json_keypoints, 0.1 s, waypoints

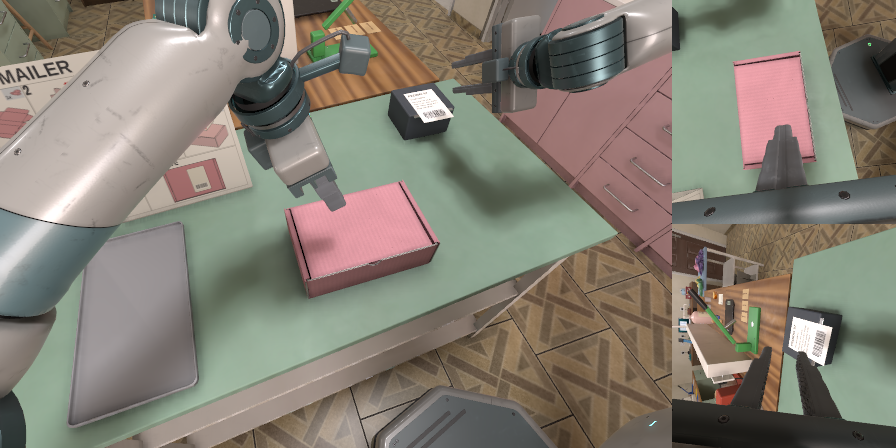R 671 -295 194, 78 -23 -58, -55 16 -82, 34. L 548 84 198, -7 -33 -94, -96 27 -3, 0. Base. Camera 305 245 552, 48 -32 -82, -56 -83 0
{"right": {"points": [577.4, -267.0, 263.1, 686.4, -299.4, 216.2, 656.6, -290.6, 172.0]}, "left": {"points": [555.6, 123.9, 311.0, 538.1, 86.6, 197.8, 557.4, 81.2, 198.4]}, "base": [0.0, 0.0, 0.000]}

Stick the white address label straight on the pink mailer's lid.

{"right": {"points": [577.5, -266.8, 230.5, 686.5, -299.2, 183.6, 656.8, -290.3, 139.4]}, "left": {"points": [556.3, 123.6, 278.9, 538.3, 86.4, 165.7, 557.5, 80.9, 166.3]}, "base": [-0.1, -0.2, -0.001]}
